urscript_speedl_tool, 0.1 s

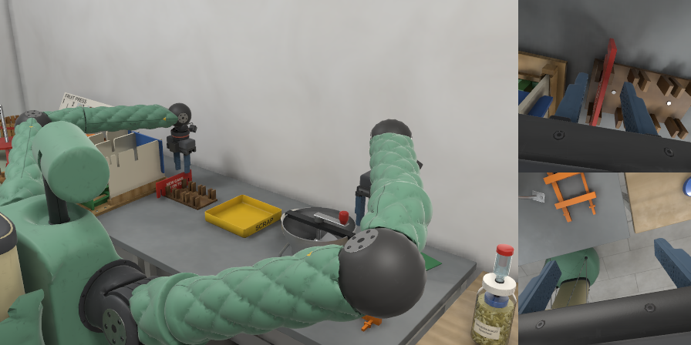R 272 619 1149, 0 100 0, 73 0 -68, 110. L -293 831 2026, 0 100 0, 76 0 -65, 40. Base. Camera 1736, 0 39 92, 100 1 0

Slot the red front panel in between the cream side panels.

speedl(in_tool([0.003, -0.002, 0.001, 0.00, 0.00, 0.00]), a=5) # right
rq_move(0) # right
speedl(in_tool([0.007, 0.003, 0.079, 0.00, 0.00, 0.00]), a=5) # left
rq_move(163) # left
set_base([0.000, 0.000, 0.00])
